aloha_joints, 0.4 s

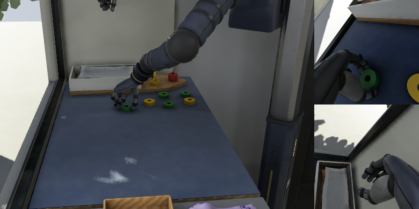R joints 94 -17 -84 49 57 -77 61, 623 195 1293, 0 0 -100, 99 13 0, 20, tips 15 29 124, 21 64 125, 4 65 125, -13 65 121, -28 66 109. L joints -1 64 -40 111 9 -49 73, 414 355 951, 0 0 -100, -98 -21 0, 40, tips 15 -19 124, 24 -74 125, 7 -75 125, -10 -41 66, -21 -39 59. Torso joints 935. Base. Camera -416 1414 1544, 50 -77 -40, -84 -55 1
[-0.016, 1.111, -0.691, 1.941, 0.160, -0.863, 1.270, 0.42, 0.015, -0.019, 0.124, 0.024, -0.074, 0.125, 0.007, -0.075, 0.125, -0.010, -0.041, 0.066, -0.021, -0.039, 0.059, 1.632, -0.304, -1.467, 0.853, 0.994, -1.343, 1.069, 0.21, 0.015, 0.029, 0.124, 0.021, 0.064, 0.125, 0.004, 0.065, 0.125, -0.013, 0.065, 0.121, -0.028, 0.066, 0.109, 0.935, 0.000, 0.000, 0.000]

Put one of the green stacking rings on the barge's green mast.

[-0.015, 1.154, -0.673, 1.998, 0.197, -0.894, 1.272, 0.38, 0.015, -0.022, 0.124, 0.023, -0.074, 0.126, 0.007, -0.074, 0.125, -0.010, -0.041, 0.067, -0.021, -0.039, 0.059, 1.632, -0.303, -1.467, 0.853, 0.994, -1.343, 1.069, 0.21, 0.015, 0.029, 0.124, 0.021, 0.064, 0.125, 0.004, 0.065, 0.125, -0.013, 0.065, 0.121, -0.027, 0.066, 0.109, 0.935, 0.000, 0.000, 0.000]
